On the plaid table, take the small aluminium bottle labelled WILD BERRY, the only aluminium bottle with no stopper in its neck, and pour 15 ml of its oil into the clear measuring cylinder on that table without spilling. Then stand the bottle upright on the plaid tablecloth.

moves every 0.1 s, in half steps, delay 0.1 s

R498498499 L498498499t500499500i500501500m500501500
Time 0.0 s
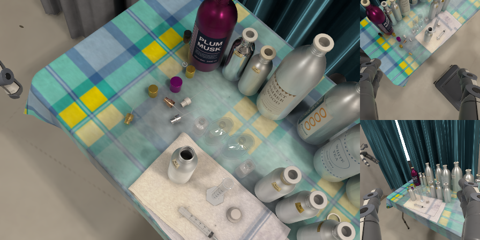C567 R549607174510507599597520489126t500425646i512574647m488574647e519604118 L464596314543590498500498400126t500575645i512426647m488426647e426551295

L511502498502498497500t500491500i500509500m500509500
L528510499506494492500t500488500i500512500m500512500
L554526498511488486500t500489500i500511500m500511500
L576542495514482481500t500492500i500511500m500511500
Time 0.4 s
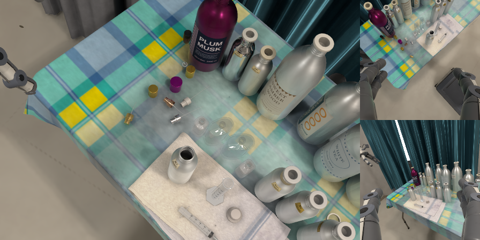C567 R549607174510507599597520489126t500425646i512574647m488574647e519604118 L468597314547588502502501400112t500565646i512436647m488436647e427552293

L587554491514480478500t500493500i500511500m500511500
L588562486512480477500t500494500i500511500m500511500
L583566480509480474500t500494500i500504500m500504500
L578572473509480474500t500494500i500504500m500504500
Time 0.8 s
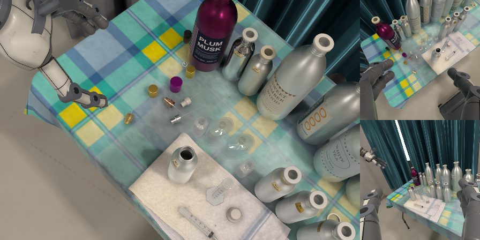C567 R549607174510507599597520489126t500425646i512574647m488574647e519604118 L486609313558580517517508402091t500557646i512448647m488448647e435566284

L571576469506482475500t500501500i500501500m500501500
L563582463505482476500t500494501i500510500m500510500
L553586460504484478500t500499500i500501500m500501500
L542590454503486480500t500496500i500502500m500502500
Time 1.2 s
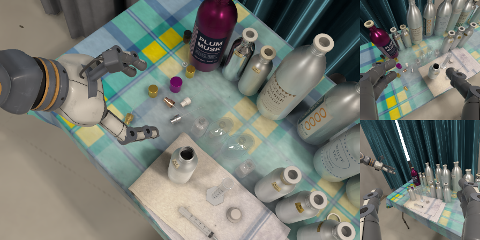C567 R549607174510507599597520489126t500425646i512574647m488574647e519604118 L501625306567569528531508405082t500553647i512453647m488453647e442585272

L532592451500488483500t500484499i500509500m500509500
L523596450498488486500t500498499i500498500m500498500
L512598451496490489500
L502598454494492495500
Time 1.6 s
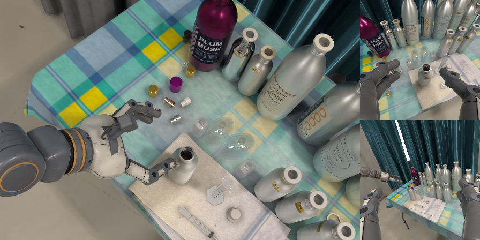C567 R549607174510507599597520489126t500425646i512574647m488574647e519604118 L508645296572561534540504408072t500545646i512456647m488456647e444605260

L494586461
L490566473496498502500
L492540484496498502500t500501500
L495516494
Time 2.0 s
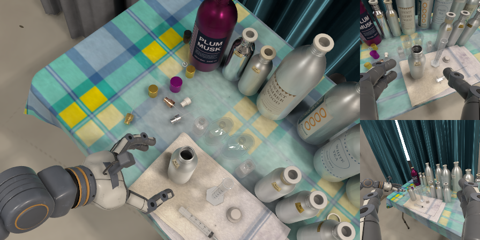C567 R549607174510507599597520489126t500425646i512574647m488574647e519604118 L507662289571561534543501410081t500549645i512451647m488451647e443619253

hold
L497498500
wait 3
L497496500
hold
hold
L500498500t500499500
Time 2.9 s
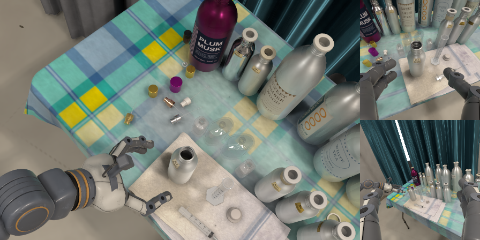C567 R549607174510507599597520489126t500425646i512574647m488574647e519604118 L506663289571562534543500410081t500550645i512451647m488451647e443621252

L506508505t500497500i500501500m500501500
L513522510t500489500i500508500m500508500
L522540517t500498500i500501500m500501500
L530550520t500490500i500508500m500508500
L538554523t500504500i500499500m500499500
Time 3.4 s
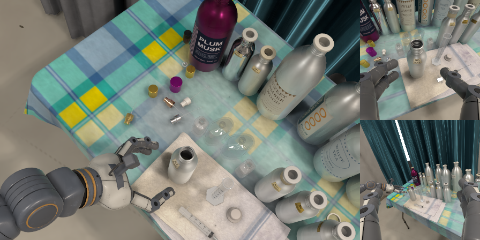C567 R549607174510507599597520489126t500425646i512574647m488574647e519604118 L509668291571562534543500410071t500543646i512455647m488455647e446624254

L539552524
L537542520
L532532517
L526522512
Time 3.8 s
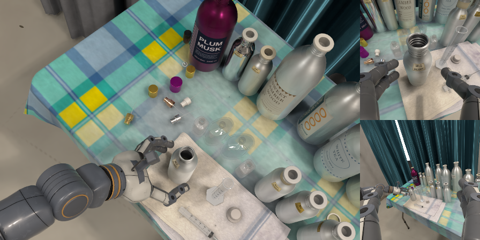C567 R549607174510507599597520489126t500425646i512574647m488574647e519604118 L517679295571562534543500410074t500546646i512455647m488455647e454634260

L518514509
L509506504
L502500501
hold
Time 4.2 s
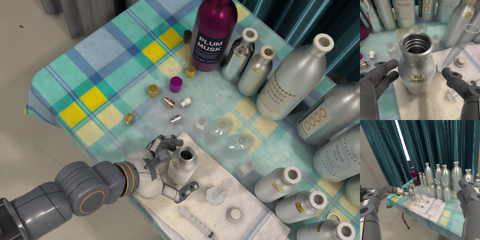C567 R549607174510507599597520489126t500425646i512574647m488574647e519604118 L521683297571562534543500410075t500547646i512455647m488455647e459637262

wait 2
Lt500496500i500504500m500504500
Lt500495500
Lt500495500i500504500m500504500
Lt500495500i500505500m500505500
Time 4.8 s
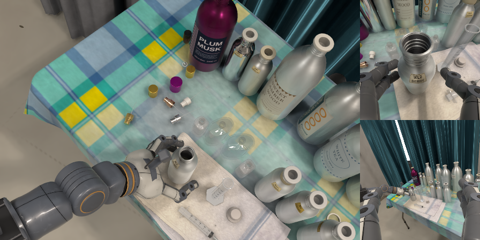C567 R549607174510507599597520489126t500425646i512574647m488574647e519604118 L521682297571562534543500410069t500543646i512458647m488458647e459637262

Lt500495500i500505500m500505500
Lt500495500i500505500m500505500
Lt500495500i500505500m500505500
Lt500495500i500505500m500505500
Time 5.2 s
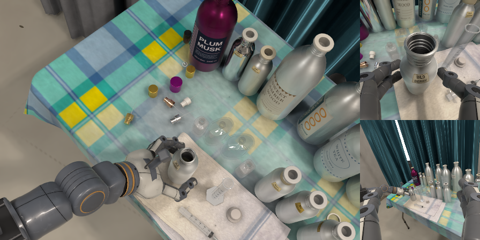C567 R549607174510507599597520489126t500425646i512574647m488574647e519604118 L521682297571562534543500410058t500538646i512463647m488462647e459637262

Lt500495500i500505500m500505500
Lt500495500i500505500m500501500
Lt500501500i500506500
Lt500491498i500507498m500508498
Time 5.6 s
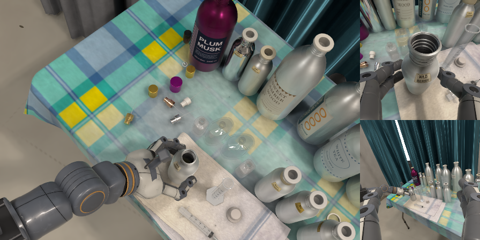C567 R549607174510507599597520489126t500425646i512574647m488574647e519604118 L521682297571562534543500410052t500534646i512467647m488464647e459637262

Lt500482496i500513497m500515497
Lt500473492i500518495m500520495
Lt500475492
Lt500475492i500519495m500520496
